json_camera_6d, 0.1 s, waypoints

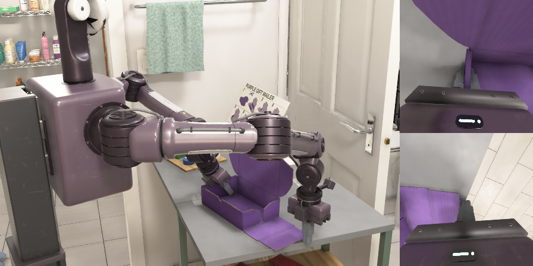R 306 301 1281, 4 95 32, 67 21 -71, 0. L 99 202 1578, 50 67 55, 54 25 -80, 10. Base. Camera 716, -4 -95 -32
{"right": {"position": [0.306, 0.301, 1.281], "rotation": [0.741, -0.243, 0.626, 0.670, 0.209, -0.712], "gripper": 0.000}, "left": {"position": [0.099, 0.202, 1.578], "rotation": [0.674, -0.699, 0.238, 0.543, 0.250, -0.802], "gripper": 0.010}, "base": [0.000, 0.000, 0.000]}

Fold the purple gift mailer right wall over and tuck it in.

{"right": {"position": [0.301, 0.297, 1.288], "rotation": [0.723, -0.361, 0.589, 0.674, 0.187, -0.714], "gripper": 0.001}, "left": {"position": [0.100, 0.210, 1.581], "rotation": [0.665, -0.710, 0.231, 0.540, 0.245, -0.805], "gripper": 0.009}, "base": [0.000, 0.000, 0.000]}
